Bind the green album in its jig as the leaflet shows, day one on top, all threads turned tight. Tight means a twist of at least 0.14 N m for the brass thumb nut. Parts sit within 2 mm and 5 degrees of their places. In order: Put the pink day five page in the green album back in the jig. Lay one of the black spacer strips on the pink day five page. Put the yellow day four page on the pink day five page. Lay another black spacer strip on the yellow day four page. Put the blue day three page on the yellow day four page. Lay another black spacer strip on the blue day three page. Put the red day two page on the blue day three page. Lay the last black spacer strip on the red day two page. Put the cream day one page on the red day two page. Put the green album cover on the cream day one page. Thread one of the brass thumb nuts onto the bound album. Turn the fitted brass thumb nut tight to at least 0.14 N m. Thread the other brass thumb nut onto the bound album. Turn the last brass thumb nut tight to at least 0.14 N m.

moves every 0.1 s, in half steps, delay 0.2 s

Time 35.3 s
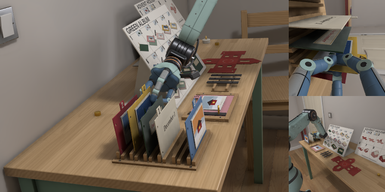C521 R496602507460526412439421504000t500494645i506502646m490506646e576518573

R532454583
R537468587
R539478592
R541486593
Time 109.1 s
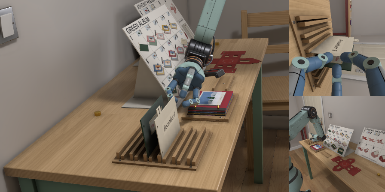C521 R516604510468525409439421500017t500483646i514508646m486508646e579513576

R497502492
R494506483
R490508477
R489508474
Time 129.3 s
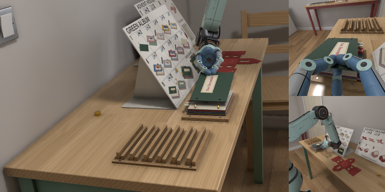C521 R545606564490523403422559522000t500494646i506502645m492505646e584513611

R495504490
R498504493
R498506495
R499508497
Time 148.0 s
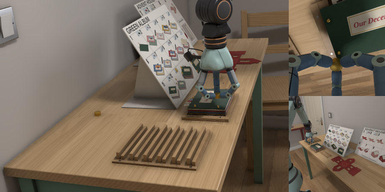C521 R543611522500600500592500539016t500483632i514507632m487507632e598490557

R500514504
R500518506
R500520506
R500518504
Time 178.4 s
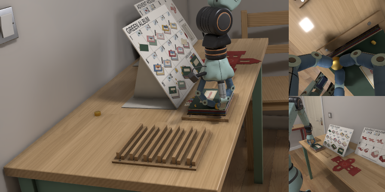C521 R543618523500600500491500600016t500484631i515505631m490512631e595494556

R501506498500544500500
R501506498500542500500t500514491i479499485m510477484
R501506498500542500500
R501506498500544500500
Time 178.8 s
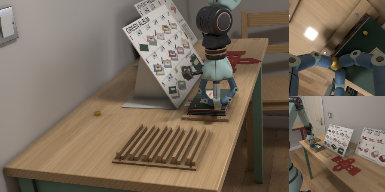C521 R543618524500600500525500597016t500483632i515504631m490513631e595494556

R501504498500544500500i478502486m509474484
R503504499500542500500
R503506497500538500500i478505487m508472483
R503506497500526500500
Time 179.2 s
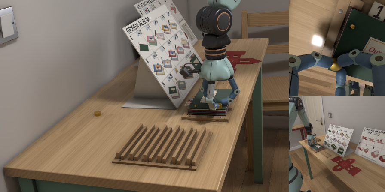C521 R543618524500600500554500584016t500484631i514502630m491514631e595494556

hold
Rt501514491i482502489
hold
Rt500511494i488498493m507478488
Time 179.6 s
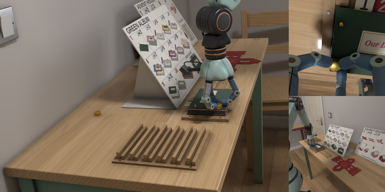C521 R543618524500600500568500573015t500483632i511506629m492514631e595494556

Rt500504498i495500498m504493497
Rt500499500i501500500m499501500
Rt500497500i502502500m497502500
Rt500495500i503502500m495502500
hold
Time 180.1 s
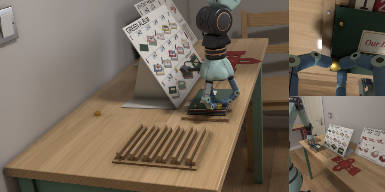C521 R543618524500600500569500573016t500482631i512506629m493515631e595494556

R501502498t500499500i502502501
hold
hold
hold
R500498500500454500500i502501502m496498501
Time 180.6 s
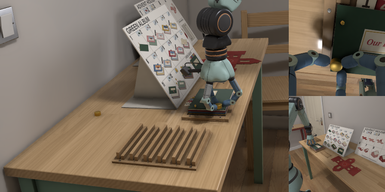C521 R543619523500600500569500573023t500479632i515508629m488517631e595494556

R500498500502408501500i503502502m495497501
R500498500502392501500t500499501i503502502m495496501
R500498500500392500500t500505501i498499502m501493501
R500498500500392500500m502495501
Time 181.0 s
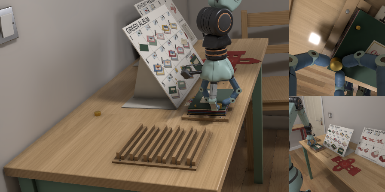C521 R543619523500600500531500595025t500479632i517510631m484514632e595494556

R500498500500398500500t500505500m503496500
R500498500500428500500t500499500i496498500m503497500
R500500500500466500500t500505497i493496495m507496495
R500502500500504500500t500511492i486491488m514492488
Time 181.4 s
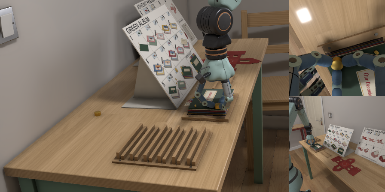C521 R543618523500600500457500590019t500483633i516509633m485509633e595493556

R500502500500530500500t500515489i481488482m519490483
R500502500500540500500t500514491i482489485m517491486
R500504500500542500500m516490487
R500504500500540500500
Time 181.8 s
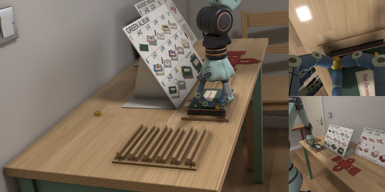C521 R543618523500600500459500591015t500484631i514508632m488508630e595493556

R500504500500540500500t500513491i480492484
R500504500500540500500m514488487
R500504500500540500500
R500504500500542500500i478494484m513485488
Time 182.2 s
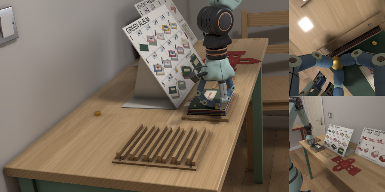C521 R544618523500600500492500600016t500484631i516505632m490510630e595493556

R497504501500542500500
R497504501501540498500i475496484m510484489
R499504502501540498500
R499504504498542499500i473499482m508485489
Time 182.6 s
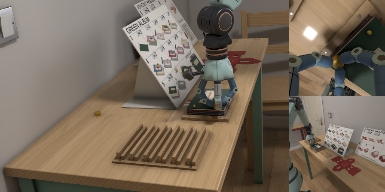C521 R543618523499600500521500598016t500484632i520503632m492510630e596493556

R501506503498542499500
R503506503500542500500i473501482m509484489
R503506503501538498500
R503506503501524498500i473503482m509482489
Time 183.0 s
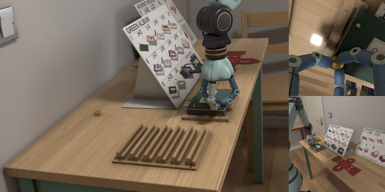C521 R543618523500600499548501588016t500484631i519501632m491511630e595493556

Ri473504482m509480488
hold
Ri473505482m509478488
Rt500510494i478503487m509484491
Rt500503498i493500497m503495498
Rt500499500i501500500m499500500
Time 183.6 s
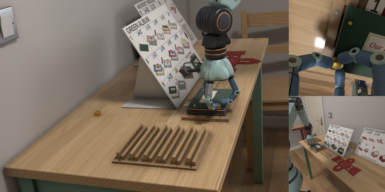C521 R543618523500600500560500580016t500485631i518500632m491512630e595494556

Rt500497500i503502500m497502500
Rt500495500i504503500m495503500
R503504503500502500500
Ri502502500
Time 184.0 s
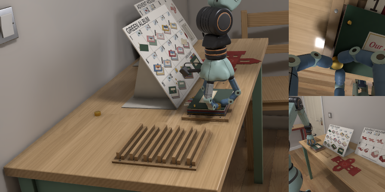C521 R543619523500600500560500580020t500482631i520500631m490512630e595494556

R500500500
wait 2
Rt500501500i500501500m499500500
Rt500500501i499504501m497498502
Ri498505501
R500498500t500497501i500506501m495499502
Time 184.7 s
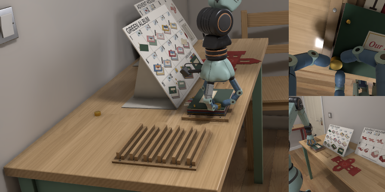C521 R543619523500600500561500579026t500479631i522503632m486514630e595494556

R500488500i500505500
R500474500t500498501m497500501
R502464505500494500500i500502500m498499500
R506458513500486500500
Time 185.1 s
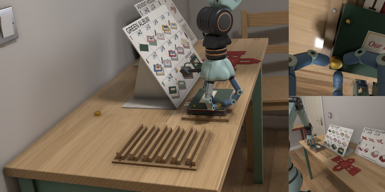C521 R543618523500600500561500579028t500478632i521508632m482513632e596493556

R510458525500472500500i500501500
R514458535502462501500m499500500
R513464537503462499500
R511472532501466498500
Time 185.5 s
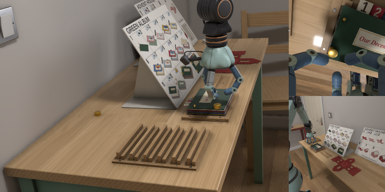C521 R545609526500600499551501586031t500476633i521511632m480512632e600488559

R505484519500480500500
R502496505500494500500
R500500500
hold
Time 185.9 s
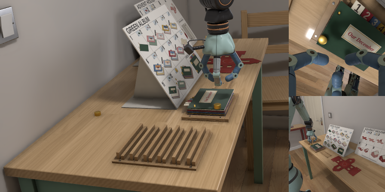C521 R547603533500600500530500595032t500476633i521512632m479512632e604482564

hold
B500502500
B501506500
B502510500
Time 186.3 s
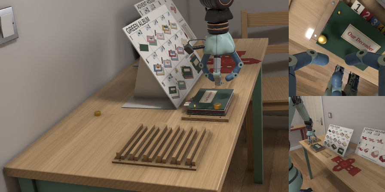C521 R547603533500600500530500595032t500476633i521512632m479512632e604482564

B504514500
B505518500
B506521500
B506525500
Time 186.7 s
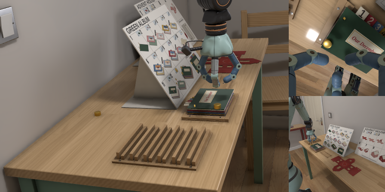C521 R544603529500600500530500595032t500476633i521512632m479512632e602483561

B507528500
B508531501
B509533501
B509534500
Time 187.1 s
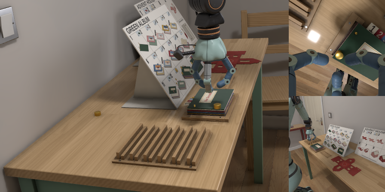C521 R538603519500600500530500595032t500476633i521512632m479512632e596483552

B509536500
B509538500
B510538501
B510538501
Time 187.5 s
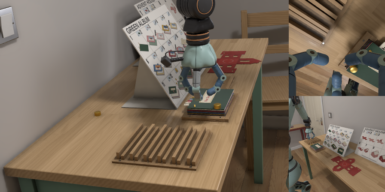C521 R529603506500600500530500596032t500476633i521512632m479512632e587483539

B510538500
B510537500
B509536500
B508534500
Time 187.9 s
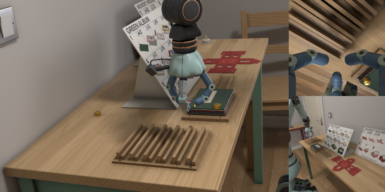C521 R519603492500600500530500596032t500476633i521512632m479512632e577483525

B508532500
B508530501
B507528501
B507525500
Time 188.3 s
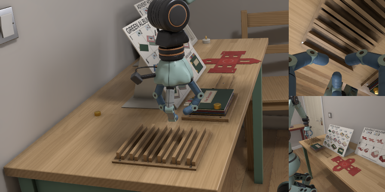C521 R511603480500600500530500596032t500476633i521512632m479512632e568483512

B506521500
B504517500
B503513500
B502509500
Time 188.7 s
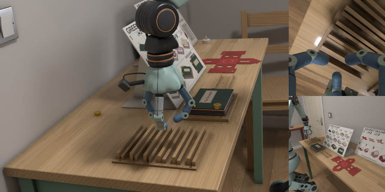C521 R504603470500600500529500596032t500476633i521512632m479512632e562483503

B502506500
hold
hold
hold
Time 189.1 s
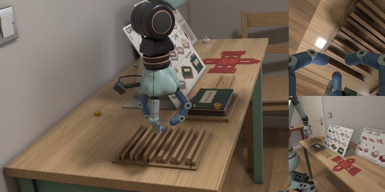C521 R502603467500600500529500596032t500476633i521512632m479512632e559483499

hold
hold
R485504522500482500500
R471506549500464500500
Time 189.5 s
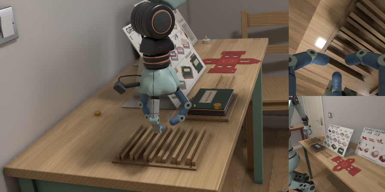C521 R502603467500600500529500596032t500476633i521512632m479512632e559483499

R458508570500450500500
R450510579502440501500
R447510582502436501500
R448510585502436501500
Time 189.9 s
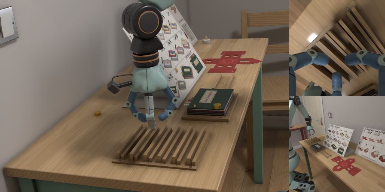C521 R495605479500600499500501600032t500476633i521512632m479512632e556484503

R447510587502436501500
R445510586502434501500
R448510585502434501500
R448510585502434501500
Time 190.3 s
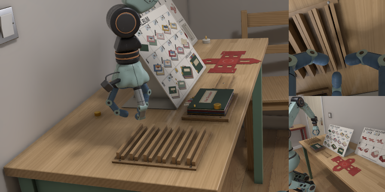C521 R485606495500600500459500591032t500476633i521512632m479512632e550489510

R448512585500434500500
R445512586500434500500
R446510584502436501500
R449510583502436501500
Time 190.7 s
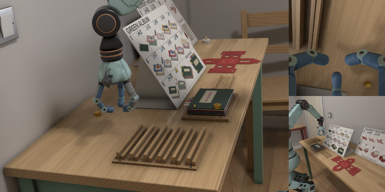C521 R472609516501600499417501556032t500476633i521512632m479512632e544496518

R453514578502440501500
R457518572501446503500
R463520563501452503500
R467522558502458501500
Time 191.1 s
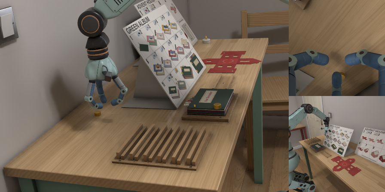C521 R461612533501600500401501513032t500476633i521512632m479512632e537506525

R469524552502462501500
R472524549500464500500
R476522545500468500500
R480518535502476501500
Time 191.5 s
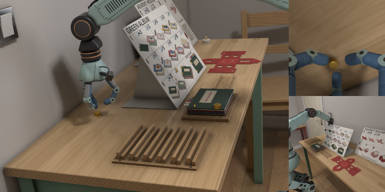C521 R453617546500600500402500482032t500476633i521512632m479512632e532518531

R488510519502486501500
hold
hold
hold
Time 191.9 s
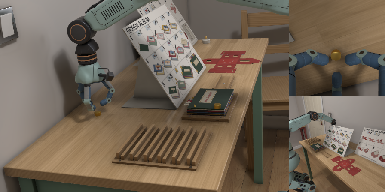C521 R450620552501600500406501467032t500476633i521512632m479512632e530527535

R503510499
R505520498
R505524498
R503522499
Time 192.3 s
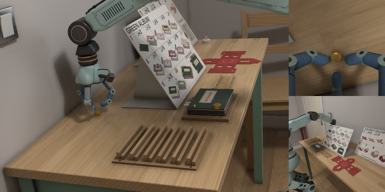C521 R451621552500600500406500467032t500476633i521512632m479512632e530527535

R500522500
R500518500
R500510500
hold
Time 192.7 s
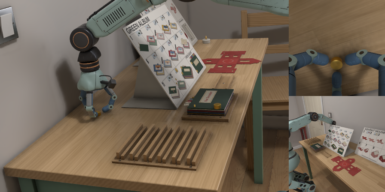C521 R451626552500600500406500467032t500476633i521512632m479512632e529529535

hold
Rt500505500i495497500m505497500
Ri491495500m509495500
Rt500505500i496498500m504498500
Rt500504500i496498500m504498500
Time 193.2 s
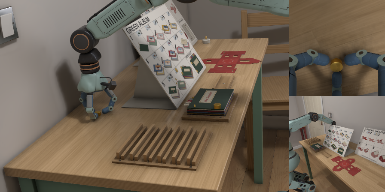C521 R451627552500600500406500467030t500477633i520511632m480511632e529529535

Ri497499500m501500500
Rt500499499i498499499m502499499
Rt500502497i494497496m506496496
Rt500505496i491494493m510494493
Rt500507496i490494493m510494493
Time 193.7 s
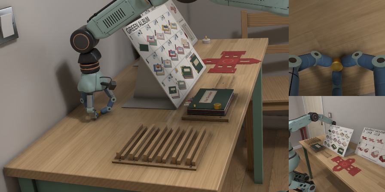C521 R451627552500600500406500467018t500482633i514508633m485509633e529529535

Ri491495494
hold
hold
R504488495500494500500
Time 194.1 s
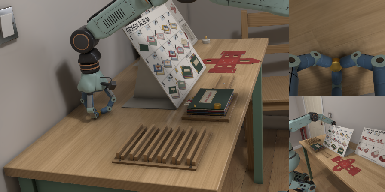C521 R451627552500600500406500467016t500482632i513507631m487507631e529529535

R509474488500488500500
R520462476500474500500
R531460463500458500500
R540460451500444500500
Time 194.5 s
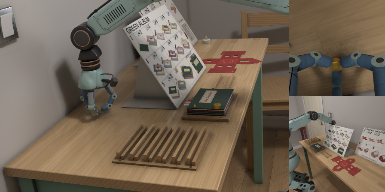C521 R452623550500600500408500461016t500482632i513507631m487507631e530526534

R547460445500434500500
R554466444501432498500
R559472448501432498500
R564478450501432498500
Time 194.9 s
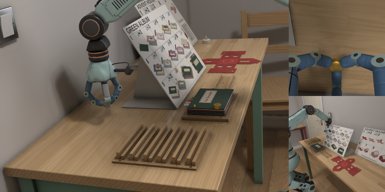C521 R462615539499600500433500425015t500482632i513507631m487507631e536510529

R569484454499432497500
R573486455498432499500
R573486462500432500500
R576488469501432498500
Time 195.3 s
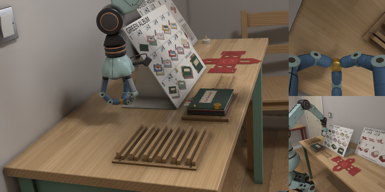C521 R476610528500600500479500402015t500482632i513507631m487507631e544496525

R579492479501434498500
R582496489501432498500
R584498494501432498500
R582498499501434498500
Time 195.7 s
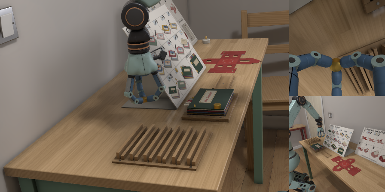C521 R493608522499600500530500405015t500482632i513507631m487507631e554485522

R578500502500436500500
R571504510500440500500
R564508518501444498500
R557512524501448498500
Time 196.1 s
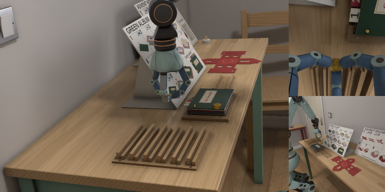C521 R511608522499600500572501430015t500482632i513507631m487507631e564477522

R553514525501452498500
R547512522501458498500
R536508518501466498500
R520504510500482500500
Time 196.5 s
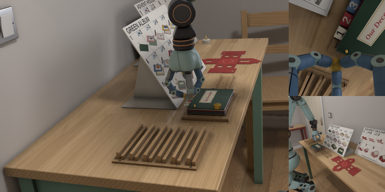C521 R523610527500600500593500462015t500482632i513507631m487507631e569474524

R507502503500494500500
Ri492494494m508494494
hold
hold
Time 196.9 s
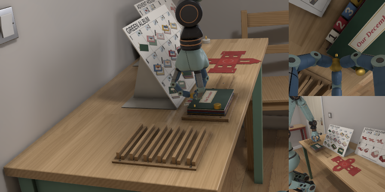C521 R527611529500600500596500474015t500482632i513507631m487507631e571473525

R500508500
R500518500
R501522498
R501522498
